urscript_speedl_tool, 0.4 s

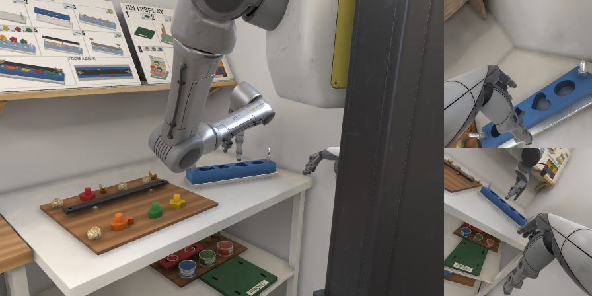R 303 354 965, -20 94 27, -56 -34 76, 104, tips 9 -10 133, 25 112 135, 7 113 135, -11 113 131. L 42 323 1162, 1 100 -1, 43 -1 -90, 72, tips 9 8 133, 17 -111 135, 6 -48 90, -12 -43 86. Base. Camera 415, 0 25 97, 100 -2 0

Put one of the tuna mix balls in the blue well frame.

speedl(in_tool([0.000, 0.000, 0.000, 0.00, 0.00, 0.00]), a=5) # right
rq_move(0) # right
set_thumb([0.000, 0.000, 0.000]) # right
set_index([0.000, 0.000, 0.000]) # right
set_middle([0.000, 0.000, 0.000]) # right
set_ring([0.000, 0.000, 0.000]) # right
speedl(in_tool([-0.007, 0.000, -0.013, 0.00, 0.00, 0.00]), a=5) # left
rq_move(80) # left
set_thumb([0.001, -0.007, 0.002]) # left
set_index([-0.001, 0.005, 0.001]) # left
set_middle([0.000, 0.000, -0.010]) # left
set_ring([0.001, -0.003, -0.008]) # left
set_base([0.000, 0.000, 0.000])
